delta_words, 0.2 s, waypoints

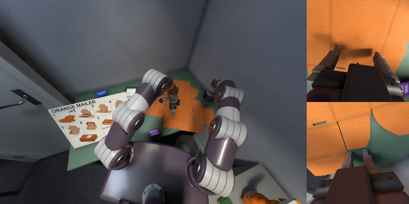R 432 711 500, 1 100 0, 18 0 98, 30. L 164 706 432, 19 98 -4, -18 0 -98, 94. Base. Head 12 54. Camera 1517, 0 81 58, 100 0 0

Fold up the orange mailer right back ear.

R right 5 down 18 away 2 tipaway 0 L right 4 down 17 tipaway 0 B500500500
